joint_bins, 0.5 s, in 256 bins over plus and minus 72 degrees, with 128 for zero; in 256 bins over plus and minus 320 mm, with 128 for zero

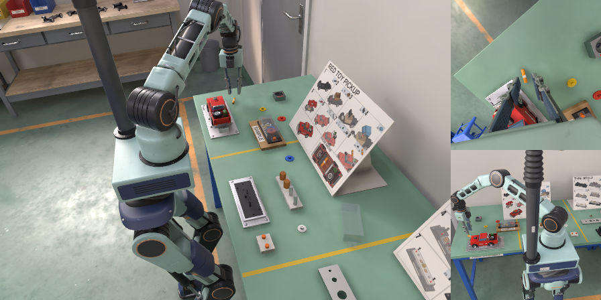R joints -50 61 18 64 -19 58 0, 357 545 65, 1 -1 -100, 94 -35 1, 31. Torso joints 384. Base. Camera 107 -812 835, 10 77 -63, 98 -20 -9

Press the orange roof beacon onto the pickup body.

127 133 126 130 127 121 131 57 128 128 128 128
